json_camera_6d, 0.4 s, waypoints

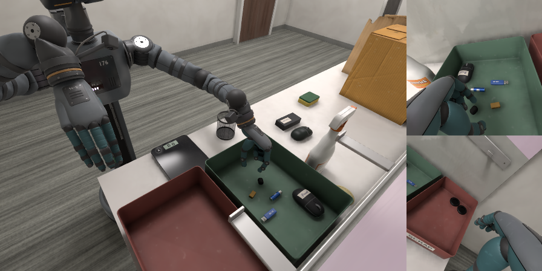R -209 16 454, -1 73 68, 59 56 -59, 96, tips 15 -12 123, 21 106 124, 4 106 125, -13 107 122, -28 104 102. L 160 99 686, -15 89 42, -91 -29 30, 22, tips 15 -21 125, 15 -72 125, 6 -44 74, -10 -40 66, -21 -39 60. Camera 634, 1 -73 -68
{"right": {"position": [-0.209, 0.016, 0.454], "rotation": [0.810, -0.394, 0.434, 0.586, 0.560, -0.586], "gripper": 0.096, "thumb": [0.015, -0.012, 0.123], "index": [0.021, 0.106, 0.124], "middle": [0.004, 0.106, 0.125], "ring": [-0.013, 0.107, 0.122], "little": [-0.028, 0.104, 0.102]}, "left": {"position": [0.160, 0.099, 0.686], "rotation": [-0.389, 0.337, -0.857, -0.909, -0.293, 0.297], "gripper": 0.022, "thumb": [0.015, -0.021, 0.125], "index": [0.015, -0.072, 0.125], "middle": [0.006, -0.044, 0.074], "ring": [-0.010, -0.040, 0.066], "little": [-0.021, -0.039, 0.060]}}

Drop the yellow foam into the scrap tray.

{"right": {"position": [-0.213, 0.018, 0.452], "rotation": [0.810, -0.395, 0.434, 0.587, 0.559, -0.586], "gripper": 0.096, "thumb": [0.015, -0.012, 0.123], "index": [0.021, 0.106, 0.124], "middle": [0.004, 0.106, 0.125], "ring": [-0.013, 0.107, 0.122], "little": [-0.028, 0.104, 0.102]}, "left": {"position": [0.178, 0.153, 0.692], "rotation": [-0.375, 0.340, -0.862, -0.916, -0.277, 0.290], "gripper": 0.022, "thumb": [0.015, -0.021, 0.124], "index": [0.015, -0.072, 0.125], "middle": [0.006, -0.044, 0.075], "ring": [-0.010, -0.040, 0.067], "little": [-0.021, -0.040, 0.059]}}
